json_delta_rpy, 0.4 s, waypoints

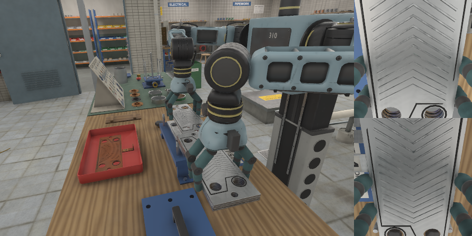R 415 -18 1003, 0 1 -100, 100 1 0, 83, tips 19 -49 131, 19 50 132, -19 50 132, -19 -49 132. L 441 333 1010, 0 -6 -100, -100 1 0, 83, tips 19 49 131, 19 -50 132, -19 -50 132, -19 50 132. Base. Camera 600 641 1291, -22 -89 -41, -97 25 -3

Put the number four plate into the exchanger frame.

{"right": {"position": {"x": -0.8, "y": -0.6, "z": -16.1}, "rotation": {"roll": 0.2, "pitch": 0.0, "yaw": -0.1}, "grip": 0.61, "thumb": {"thumb_x": -0.1, "thumb_y": 27.5, "thumb_z": -2.0}, "index": {"index_x": 0.0, "index_y": -42.6, "index_z": -5.3}, "middle": {"middle_x": 0.0, "middle_y": -43.7, "middle_z": -6.1}, "ring": {"ring_x": 0.0, "ring_y": 42.4, "ring_z": -5.4}}, "left": {"position": {"x": -0.4, "y": 0.0, "z": 1.8}, "rotation": {"roll": -0.4, "pitch": 0.0, "yaw": 0.0}, "grip": 0.61, "thumb": {"thumb_x": -1.0, "thumb_y": -30.0, "thumb_z": -2.0}, "index": {"index_x": 1.0, "index_y": 43.0, "index_z": -7.0}, "middle": {"middle_x": 1.0, "middle_y": 43.0, "middle_z": -7.0}, "ring": {"ring_x": 1.0, "ring_y": -44.0, "ring_z": -7.0}}}
